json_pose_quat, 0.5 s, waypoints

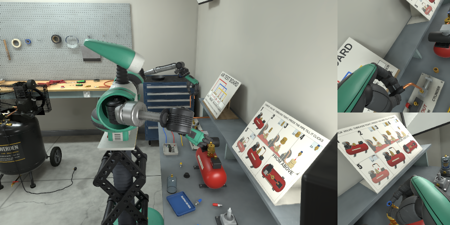R 471 -95 246, 78 33 -53, 42 -90 6, 1, tips 15 36 124, 16 59 125, 7 45 65, -10 42 57, -22 42 52. L 443 351 372, 1 0 -100, -87 50 -1, 8, tips 15 -35 124, 24 -58 125, 6 -58 125, -10 -43 56, -22 -42 51. Base. Camera 184 -1119 818, 6 93 -37, 100 -6 0
{"right": {"position": [0.471, -0.095, 0.246], "rotation": [0.080, -0.851, -0.205, -0.477], "gripper": 0.001, "thumb": [0.015, 0.036, 0.124], "index": [0.016, 0.059, 0.125], "middle": [0.007, 0.045, 0.065], "ring": [-0.010, 0.042, 0.057], "little": [-0.022, 0.042, 0.052]}, "left": {"position": [0.443, 0.351, 0.372], "rotation": [0.003, -0.500, 0.866, -0.002], "gripper": 0.008, "thumb": [0.015, -0.035, 0.124], "index": [0.024, -0.058, 0.125], "middle": [0.006, -0.058, 0.125], "ring": [-0.010, -0.043, 0.056], "little": [-0.022, -0.042, 0.051]}, "base": [0.000, 0.000, 0.000]}

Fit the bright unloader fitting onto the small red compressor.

{"right": {"position": [0.477, -0.093, 0.235], "rotation": [0.078, -0.849, -0.205, -0.481], "gripper": 0.000, "thumb": [0.016, 0.042, 0.122], "index": [0.017, 0.053, 0.123], "ring": [-0.010, 0.043, 0.057], "little": [-0.021, 0.041, 0.052]}, "left": {"gripper": 0.000, "thumb": [0.017, -0.047, 0.119], "index": [0.022, -0.052, 0.123], "middle": [0.006, -0.053, 0.123]}}
